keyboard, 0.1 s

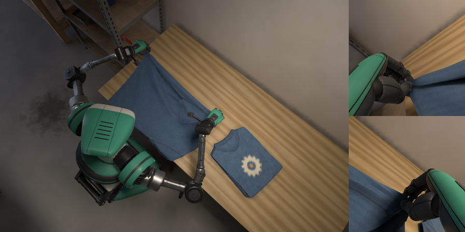R 235 1166 379, 18 96 20, 65 -26 71, 0, tips 16 45 122, 20 59 126, 3 58 126, -12 51 121, -28 53 109. L -178 1150 809, 24 93 26, -63 36 -69, 0, tips 16 -49 121, 22 -61 126, 4 -56 124, -13 -53 121, -28 -55 109. Base. Camera 2077, 0 95 31, 100 0 0

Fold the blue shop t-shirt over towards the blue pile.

R> d3 f3 w4 L> d4 f3 w4 l1
